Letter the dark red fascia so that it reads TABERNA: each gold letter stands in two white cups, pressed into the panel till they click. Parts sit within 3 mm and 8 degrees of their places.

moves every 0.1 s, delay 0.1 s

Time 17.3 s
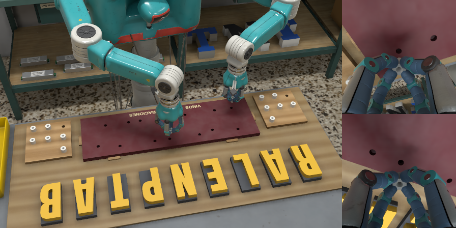C547 R499759479501600500598499480009t500490622i511500622m500512622r489500622e435699513 L553759516500600500416500445010t500511622i511500623m500488623r487500623e598699572

R499516506 L501516502499500500500i466500469m499535470
R500516504 L501516502m499535470
R500511502 L500512501m499535470
R499509501i459501456m500458453 L499509501m499535470
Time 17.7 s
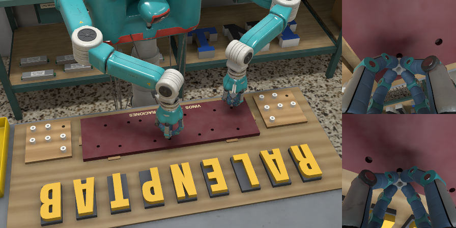C547 R499765480500600500598500481009t500490622i511500622m500513622r489500622e435703514 L553765516500600500416500445010t500511622i511500623m500488623r487500623e598703572

R499508501 L500508501m499535470
R500505501 L500504501m499535470
Lm499535470
Lm498535470
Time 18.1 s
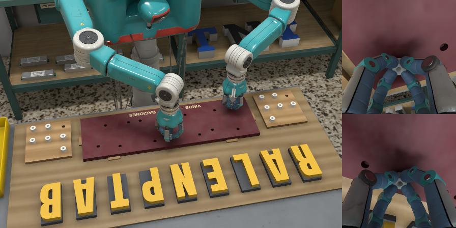C547 R499769480500600500598500481009t500490622i511500622m500513622r489500622e435704514 L553769516500600500416500445010t500511622i511500623m500488623r487500623e598704573

Lt499476482m498535470
R499500501 L500500501m498535470
R499505502 L500505501m498535471
R498512503 L500510502t499476483m498535471
